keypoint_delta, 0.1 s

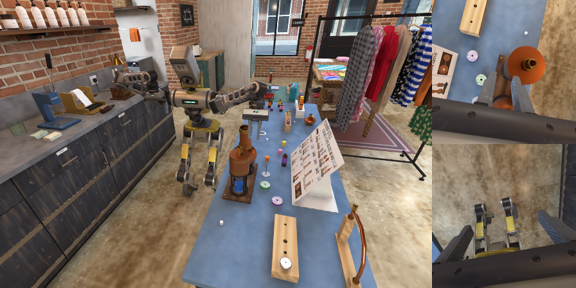R -377 471 1200, 0 100 0, -97 0 25, 110. L 147 453 805, -12 88 -46, -97 0 26, 26. Base. Camera 751, -2 51 86, 100 4 0

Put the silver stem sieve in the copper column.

R501499502499501499499501499 L501499502499500499499500499 B473499518
